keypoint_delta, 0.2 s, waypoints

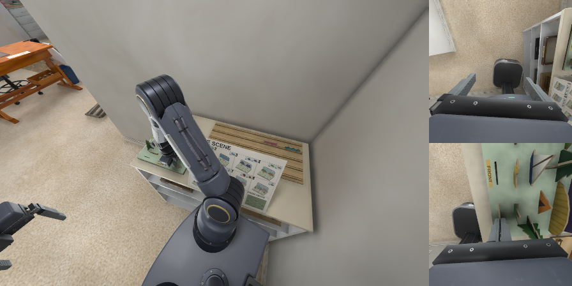R -228 713 408, 0 100 0, 34 0 94, 2. L -459 437 35, 0 100 0, 53 0 85, 110. Base. Head -58 52. Camera 1589, 0 78 62, 100 0 0

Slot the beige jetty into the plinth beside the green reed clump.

R500507500501499505498499496 L500500500 B500500500 E501500
